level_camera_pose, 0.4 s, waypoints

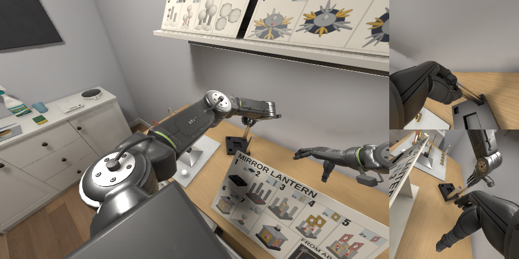R 411 422 242, 0 100 0, -45 0 89, 81, tips 13 -10 103, 18 89 104, 3 90 105, -11 90 102, -24 88 86. L 319 503 568, 3 100 5, 11 4 -99, 9, tips 13 -29 104, 18 -53 106, 4 -49 105, -10 -45 102, -23 -47 91. Base. Head 52 44. Camera 663, 0 69 72, 100 0 0
R603606310500600500455500589081t500500500i500500500m500500500r500500500l500500500 L580626392503600505511504401009t500500500i500500500m500500500r500500500l500500500 B500500500 E500500

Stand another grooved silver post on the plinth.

L579628392504600505511504401000t502491497i499510497
